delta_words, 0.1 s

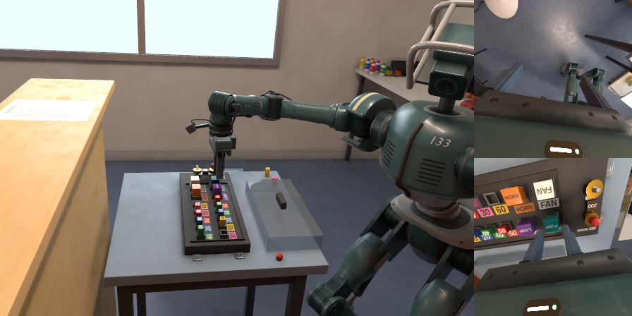R -21 536 1085, 0 100 0, -22 0 98, 36. L 486 359 492, 0 100 0, -54 0 84, 110. Base. Camera 620, 3 41 91, 100 -6 0

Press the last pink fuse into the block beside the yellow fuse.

R right 36 up 12 away 19 ccw 10 close 7 L right 0 B500500500
